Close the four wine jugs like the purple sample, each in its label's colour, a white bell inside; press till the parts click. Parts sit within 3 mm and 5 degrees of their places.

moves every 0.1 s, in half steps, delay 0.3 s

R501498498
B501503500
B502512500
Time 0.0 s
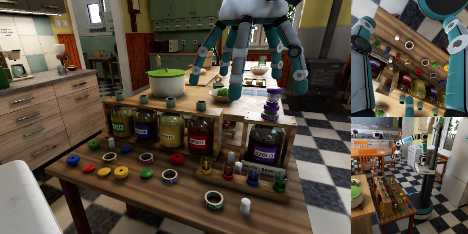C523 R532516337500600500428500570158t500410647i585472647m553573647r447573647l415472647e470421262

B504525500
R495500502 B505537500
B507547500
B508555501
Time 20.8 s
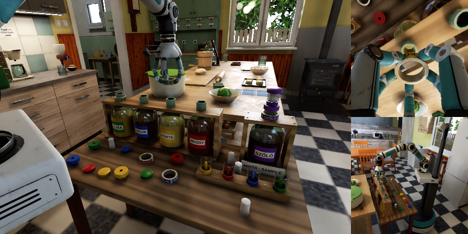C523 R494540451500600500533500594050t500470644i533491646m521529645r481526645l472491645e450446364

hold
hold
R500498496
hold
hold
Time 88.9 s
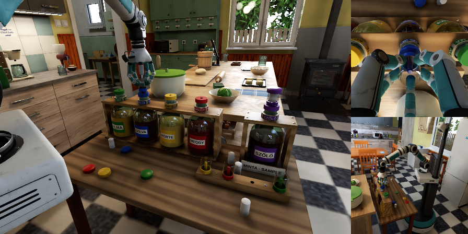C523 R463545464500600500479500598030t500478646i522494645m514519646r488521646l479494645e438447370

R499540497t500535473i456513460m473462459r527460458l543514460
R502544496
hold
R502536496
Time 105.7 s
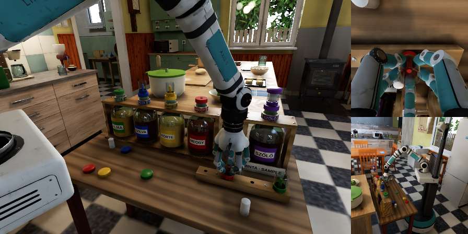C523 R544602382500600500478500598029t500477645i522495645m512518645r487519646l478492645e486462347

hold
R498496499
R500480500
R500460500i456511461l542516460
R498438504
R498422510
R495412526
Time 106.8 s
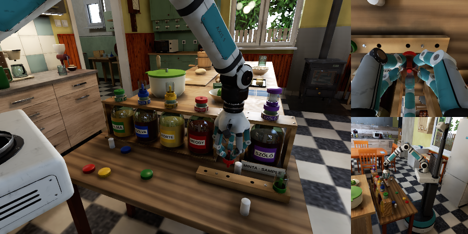C523 R544585386500600501478499598029t500477645i522494645m513518646r488519646l478493645e480453345

R482414557
R479414558
R478416560
R475420563
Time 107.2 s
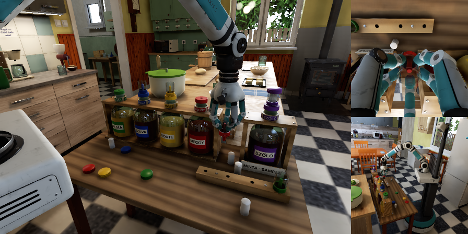C523 R541565398500600500478500598029t500477645i522494645m513518646r488519646l478493645e472447346

R471426566
R469430572i456510461l542517461
R468436573
R470448570
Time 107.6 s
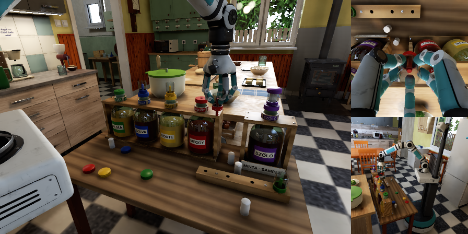C523 R536547412500600500478500598029t500477645i522494645m513518646r488519646l478493645e466444349

R472462564
R480474550
R487484536
R493492517
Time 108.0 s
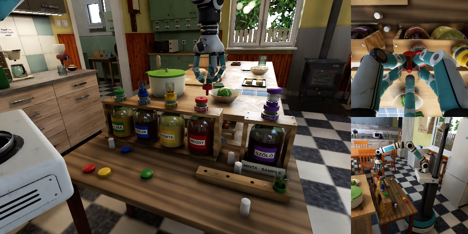C523 R530533428500600500478500598029t500477645i522494645m513518646r488519646l478493645e463445354

Rr525461459
hold
hold
hold
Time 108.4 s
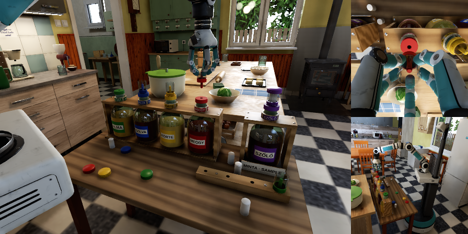C523 R526530437500600500478500598029t500477645i522494645m513518646r488519646l478493645e463448359

hold
hold
hold
R500498496
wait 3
R502514496
R502532496
R502540496
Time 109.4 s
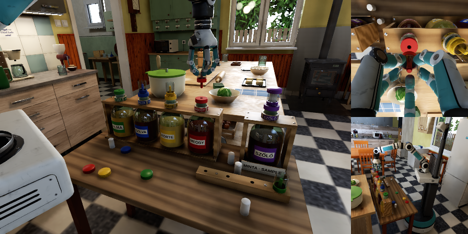C523 R526530437500600500478500598029t500476645i522494645m513518646r488519646l478493645e463448358

R499538497
R499530497
R499524497
R500522496
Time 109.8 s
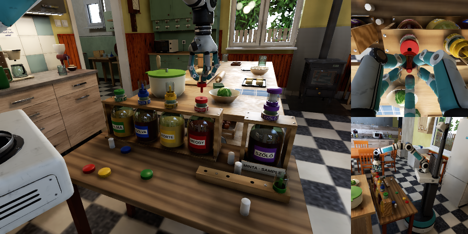C523 R527536437500600500478500598029t500476645i522494645m513518646r488519646l478493645e464449359

R500522496
R499520497
R501522498
R501524498
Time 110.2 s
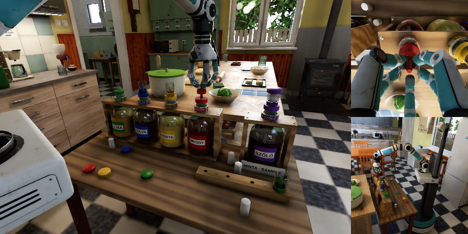C523 R527542437500600500478500598029t500476645i522494645m513518646r488519646l478493645e464451360

R500526496
R500534496
R500542496i457513461m473462459r527462459l543513461
R499542497
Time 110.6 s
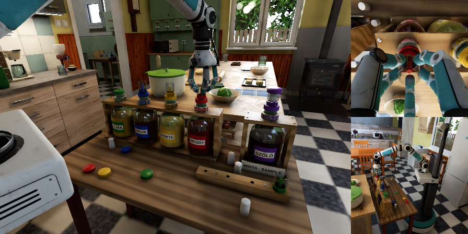C523 R527547437500600501478500598029t500477645i522494645m513518645r488519646l478493645e465452361

R499538497
R499526497
R499512497
R500500496497502501500
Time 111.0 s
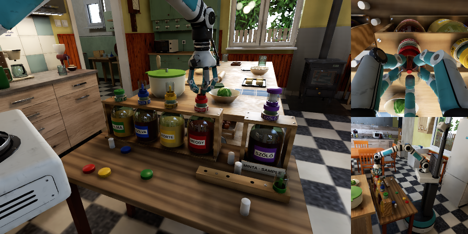C523 R527547437501600502478499598029t500477645i522494644m513518645r488519645l478493645e465452362

R500492496
R500490496
hold
hold
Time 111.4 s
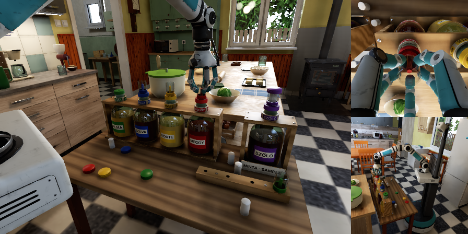C523 R527547437500600500479500598029t500477645i522494645m513518645r488519645l478493645e465452361

R499494497t500519490i474507484m484477483r516477483l526508484
R499496497t500499500i499500500m500499500r500499500l501500500
R500498496i500501500m500500501r500501500l500501500
R500496496i500500499m500500499l500500499
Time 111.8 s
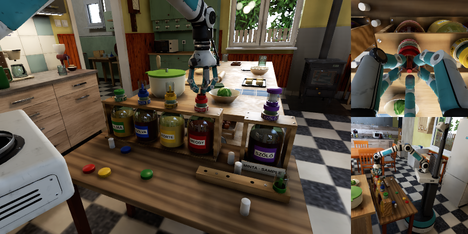C523 R527547437500600500479500598029t500477645i522494645m513518645r488519645l478493645e465452361

R500482496t500500499i500500499m500500499r501500499l500500499
R502462496r500500499
R508442486t500496499i504498499m502503499r498502499l496499499
R517436470t500489500i509496500m507509499r492508499l490497500
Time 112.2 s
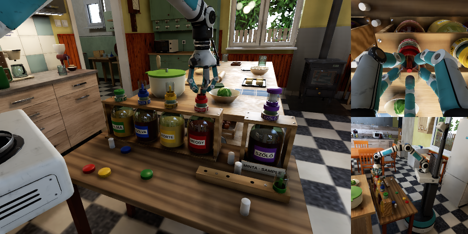C523 R527547436500600500479500598035t500474645i525494646m514520647r486521647l476492646e465452361

R532452442t500490501i510495501m508510500r492509500l490497501
R546478420t500494502m505507501r494506501
R552504409i503498501
R550522410t500499501l498499501
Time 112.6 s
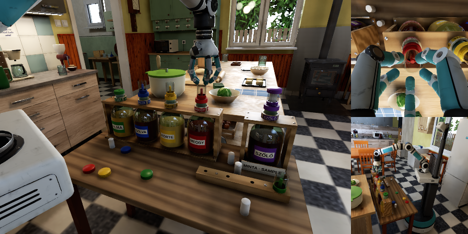C523 R528536434501600500479500598042t500470645i528492645m517523645r484524645l472491645e464448358

R547538416
R548548420
R550556426
R551560428
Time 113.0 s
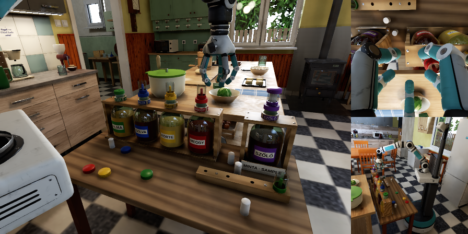C523 R539536416500600500479500598058t500463647i535489646m522530646r478530646l466489646e466444349

R549564432
R550564435
R551566437
R552566440500498500500
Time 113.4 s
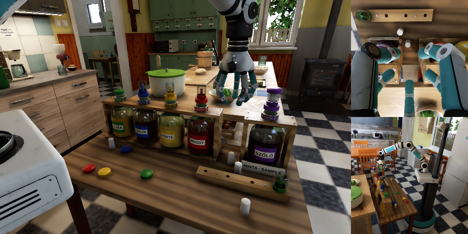C523 R550548400500600500479500598058t500463647i535489646m522530646r478530646l465488647e473446345

R552568442
R551568444
R553570444
R553568444
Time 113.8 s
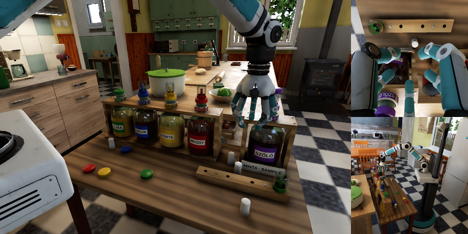C523 R561563386499600500478500598058t500463647i535489646m522530646r478530646l465488647e482453342

R548562449
R543552457
R531540468
R520528478
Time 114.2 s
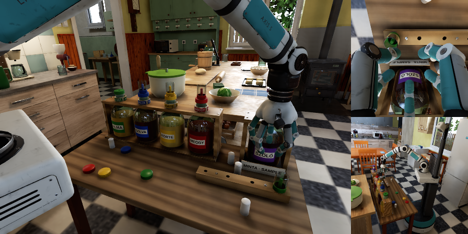C523 R573578374499600500478500598058t500463647i535489646m522530646r478530646l465488647e492464339

R509512489
hold
hold
hold
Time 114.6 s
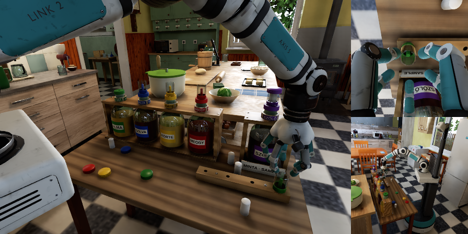C523 R580588367499600500478500598058t500463647i535489646m522530646r478530646l465488647e498473336

hold
hold
R497498501
R497498503
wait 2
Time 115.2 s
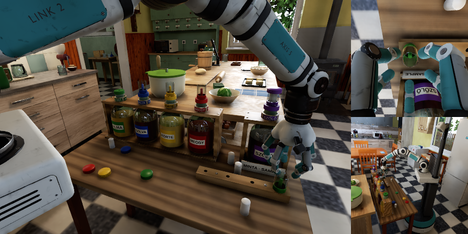C523 R581589366500600500478500598058t500463647i535489646m522530646r478530646l465488647e498473336

hold
R498520499t500504500i497501500m498497500r502498500l504501500
R498542499500502500500t500505500i496501500m498496500r503496500l505502500
R498552499t500505500i496501500m497496500l505502500
R500546500t500505500i496501500m497496500r503496500l505502500
